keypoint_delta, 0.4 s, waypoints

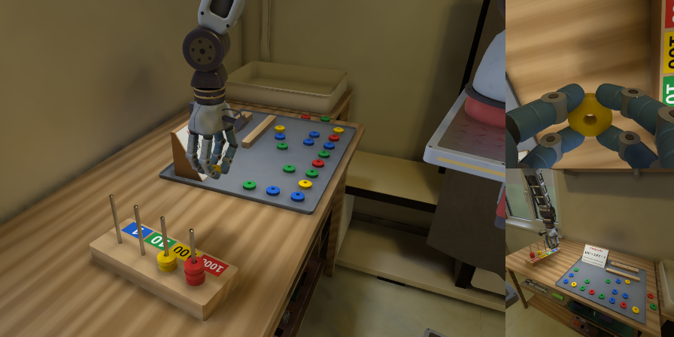R -79 418 746, 0 100 0, -61 0 -79, 8, tips 19 -11 145, 18 13 145, -18 12 145, -18 -12 145. Base. Camera 587, 0 49 87, 100 -1 0

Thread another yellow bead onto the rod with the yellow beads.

R418466366494501494504501506t499509496i500486494m500487494r500514494
